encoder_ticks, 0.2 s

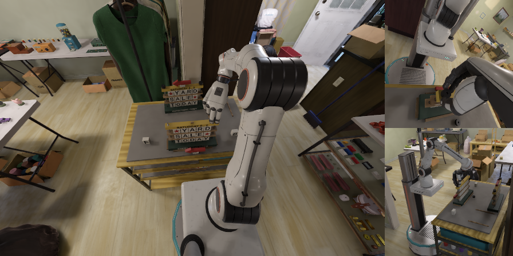R joints 9 21 94 -31 126 156, 479 -38 252, -1 0 -100, -85 52 1, 22, tips 21 43 176, 33 87 178, 9 86 178, -14 61 79, -31 59 72. Torso joints 540. Base. Head -6 53. Camera 16 148 798, 60 -6 -80, -11 -99 0
2154,2285,3112,1695,3478,3824,22,21,43,176,33,87,178,9,86,178,-14,61,79,-31,59,72,540,0,0,2048,1978,2651

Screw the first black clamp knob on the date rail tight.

2157,2280,3119,1707,3467,3831,23,21,42,176,33,88,178,9,88,178,-14,61,79,-30,59,72,540,0,0,2048,1978,2651
